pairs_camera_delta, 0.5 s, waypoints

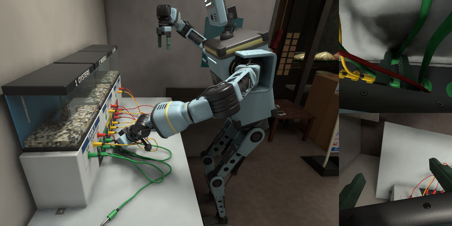R -37 -432 1318, -1 91 42, 48 37 -79, 110. L -231 152 904, -64 49 59, -46 36 -81, 15. Base. Camera 545, 3 -91 -42

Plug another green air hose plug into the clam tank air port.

R: position x=+0 y=+0 z=+0 | L: position x=+34 y=-2 z=-12 rotation rx=-0.9 ry=-7.2 rz=-6.3 grip=-14 | base forward=+0 left=+0 turn_left=+0.0
